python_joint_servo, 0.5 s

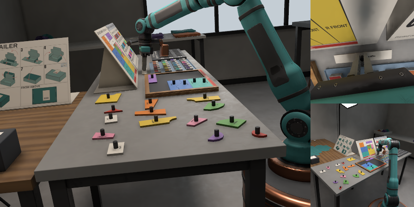R joints 29 22 86 6 67 129, 793 -378 24, 12 4 -99, 34 -94 0, 11. Camera 378 1248 331, 21 -93 -30, -98 -19 -9
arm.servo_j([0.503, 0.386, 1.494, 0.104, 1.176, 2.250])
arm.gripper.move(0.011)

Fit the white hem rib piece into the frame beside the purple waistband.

arm.servo_j([0.451, 0.264, 1.550, 0.097, 1.236, 2.310])
arm.gripper.move(0.000)
